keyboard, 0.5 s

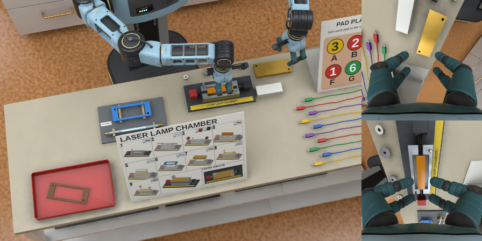R 125 1731 868, 1 100 0, 16 0 -99, 26, tips 19 -21 109, 19 21 109, -19 21 109, -19 -21 109. L 375 1689 967, 0 100 0, -47 0 88, 50, tips 18 33 131, 19 -33 131, -19 -32 131, -19 33 131. Base. Camera 2625, -1 92 39, 100 1 0

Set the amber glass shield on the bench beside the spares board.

R> a2 f44 w1 x1
